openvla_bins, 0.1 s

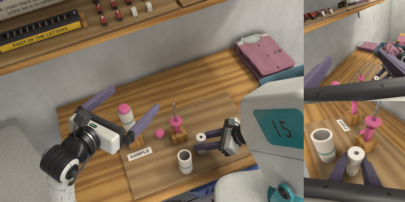R 178 157 1169, -67 24 70, 31 -77 56, 36. L -52 -3 809, 53 -51 68, 85 36 -39, 128. Camera 1095, -14 -62 -77

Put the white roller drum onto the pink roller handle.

128 128 128 128 128 128 62 128 128 128 128 128 128 255
